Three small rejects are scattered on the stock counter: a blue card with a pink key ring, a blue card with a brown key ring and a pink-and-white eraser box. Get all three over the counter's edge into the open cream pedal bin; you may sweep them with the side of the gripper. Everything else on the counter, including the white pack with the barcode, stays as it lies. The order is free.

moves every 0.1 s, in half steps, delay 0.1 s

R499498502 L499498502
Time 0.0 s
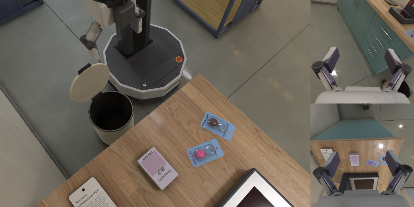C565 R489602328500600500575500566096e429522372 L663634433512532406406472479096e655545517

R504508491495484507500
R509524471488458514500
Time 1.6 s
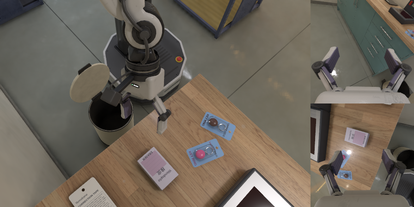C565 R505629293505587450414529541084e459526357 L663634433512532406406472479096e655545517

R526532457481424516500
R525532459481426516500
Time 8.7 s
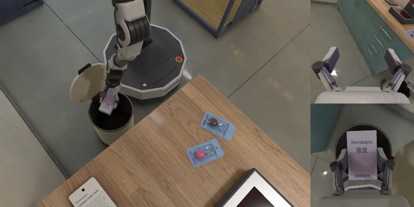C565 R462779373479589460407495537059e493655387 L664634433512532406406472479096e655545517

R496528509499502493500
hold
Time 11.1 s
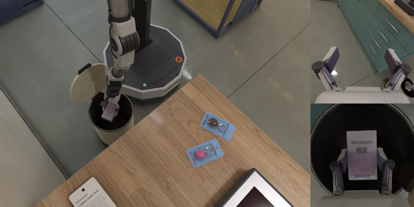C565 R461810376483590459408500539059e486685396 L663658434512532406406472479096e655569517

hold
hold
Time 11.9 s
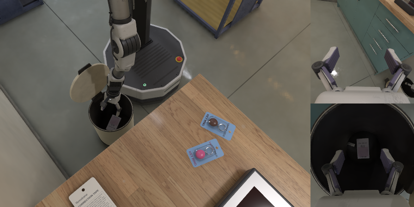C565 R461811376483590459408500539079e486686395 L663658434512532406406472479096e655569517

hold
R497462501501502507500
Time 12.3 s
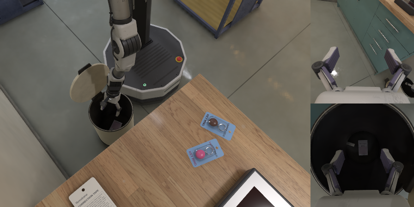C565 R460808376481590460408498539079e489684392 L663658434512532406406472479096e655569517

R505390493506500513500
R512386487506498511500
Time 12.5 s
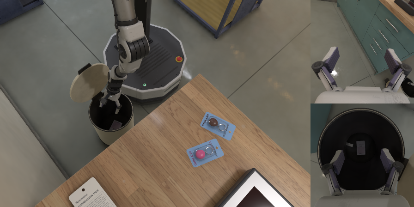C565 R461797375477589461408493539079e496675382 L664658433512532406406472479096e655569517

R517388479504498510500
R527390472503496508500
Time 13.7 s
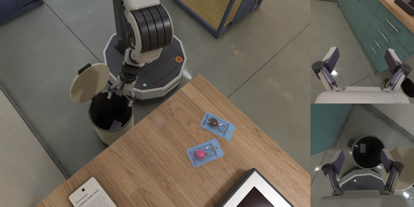C565 R482731356473590466406483529079e506609347 L663658433512532406406472479096e655569517

R538394470503492499500
R537392472502490496500
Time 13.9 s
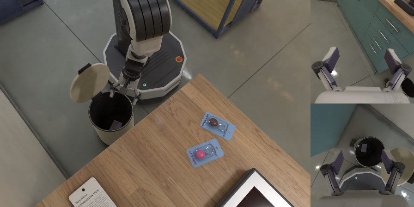C565 R486720353475591466405483527082e503597346 L663658433512532406406472479096e655569518

R537394474502490496500
R535392473501490498500
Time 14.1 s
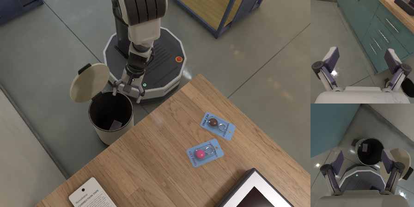C565 R490709350477591466404484523082e499584346 L663658433512532406406472479096e655569518

R533390477500488500500
R531390478500486500500
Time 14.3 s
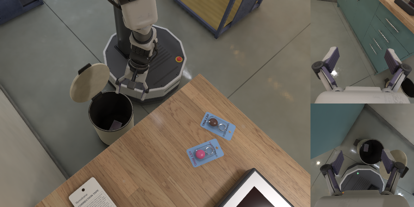C565 R494697347479592466403485520082e495572348 L663658433512532406406472479096e655569518

R531390478501486498500
R529392475501486498500
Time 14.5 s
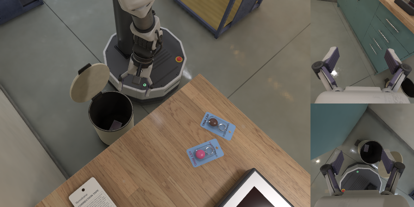C565 R497686345481592465402485515082e490560352 L663658433512532406406472479096e655569518

R532392470498486499500
R538400459497486497500
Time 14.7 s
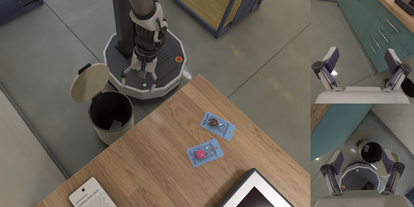C565 R501674342484592464401486509082e484550357 L663658433512532406406472479096e655569517

R547408448498486495500
R554422436499484493500
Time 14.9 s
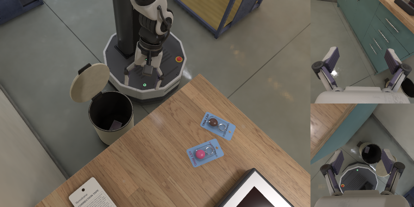C565 R505664338486592463401487505082e480542362 L663658434512532406406472479096e655569517

R560436427499484491500
R564454418500484489500
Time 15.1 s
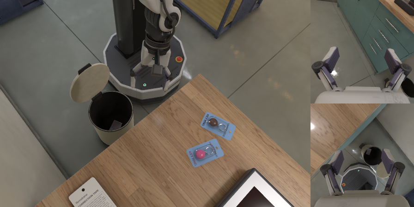C565 R510655331491592462401489499082e479537366 L663658434512532406406472479096e655569517

R568468413500482489500
R568484411497480490500
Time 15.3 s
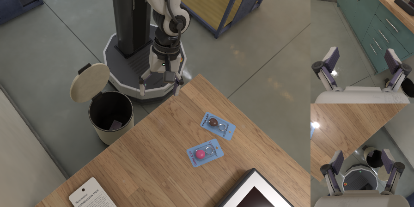C565 R517650323496592462400493493082e481535368 L663658434512532406406472479096e655569517

R571496410495480491500
R571500410492480493500
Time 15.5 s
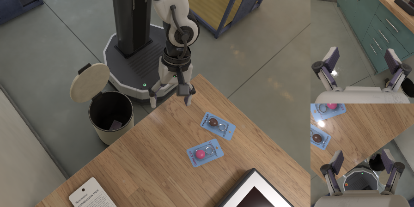C565 R525648313501592462401496487082e485537367 L663658433512532406406472479096e655569517

R570502412492480493500
R571510416490480492500
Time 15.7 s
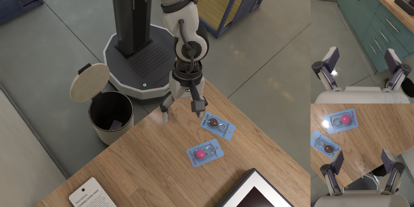C565 R532648304506591460402498480082e491541364 L663658433512532406406472478096e655569518

R565524425490480494500
R549540444493484497500
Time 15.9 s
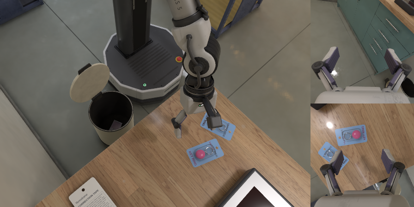C565 R540649294511590458404500473082e497546362 L663658433512532406406472478096e655569518

R529548466496488498500
R512534486498492499500
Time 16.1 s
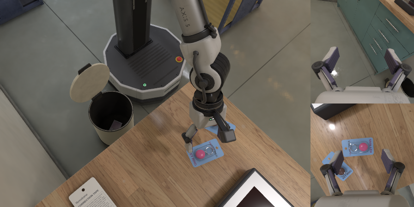C565 R546653288515589457406500467082e502553359 L663658433512532406406472478096e655569518

hold
hold
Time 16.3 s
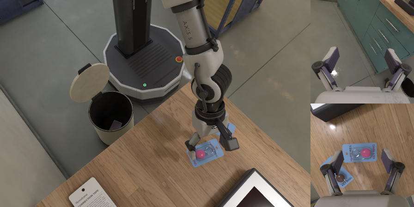C565 R548657285516589457407500464082e504557358 L664658433512532406406472479096e655569518

hold
hold
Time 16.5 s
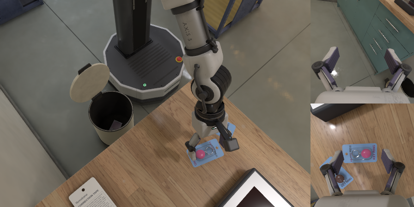C565 R548657286516589457407500464082e504557358 L663658433512532406406472479096e655569518

hold
R497502503
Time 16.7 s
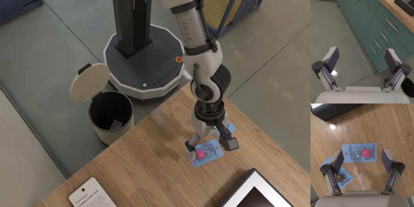C565 R548657286517589457407500464082e504557358 L663658434512532406406472479096e655569518

hold
R496500505
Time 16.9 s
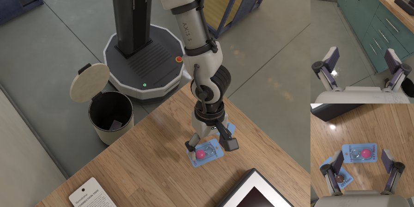C565 R548657286516589457407500464082e504557358 L663658433512532406406472479096e655569518

hold
hold
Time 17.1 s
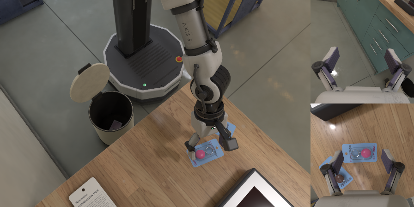C565 R548658286516589457407500464082e504557358 L663658433512532406406472479096e655569518

hold
R500520504
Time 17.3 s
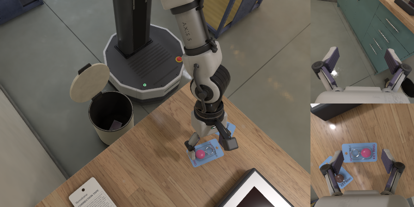C565 R548658286517589457407500464082e504557358 L663658433512532406406472479096e655569518

R501538507501498498500
R502540505
